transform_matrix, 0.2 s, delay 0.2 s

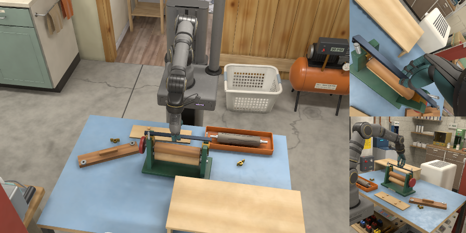R 547 59 1053, -28 2 -96, 96 -4 -28, 10, tips 13 27 105, 21 49 106, 6 50 105. Base. Camera 1471 199 2024, -72 -12 -68, -16 99 0
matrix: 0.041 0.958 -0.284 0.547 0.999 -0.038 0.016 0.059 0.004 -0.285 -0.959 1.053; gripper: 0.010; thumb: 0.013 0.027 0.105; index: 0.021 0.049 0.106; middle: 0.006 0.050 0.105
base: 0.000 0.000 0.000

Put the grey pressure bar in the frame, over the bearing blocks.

matrix: 0.078 0.951 -0.300 0.546 0.997 -0.074 0.022 0.059 -0.001 -0.301 -0.954 1.046; gripper: 0.000; thumb: 0.015 0.038 0.102; index: 0.019 0.043 0.104; middle: 0.005 0.045 0.103
